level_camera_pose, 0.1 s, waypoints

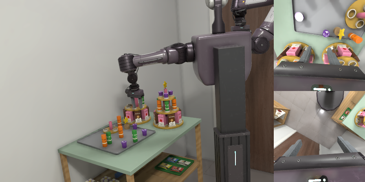R 679 208 1918, 0 100 0, -100 0 -1, 110. L -52 558 1863, 6 99 10, -80 -1 60, 48. Base. Camera 730, -2 23 97, 99 10 0
R670552729500600500400500499110 L487639716506599510420499560048 B500500500

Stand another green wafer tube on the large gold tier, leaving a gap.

R670552730500600500400500499110 L484645697505600507420500560048
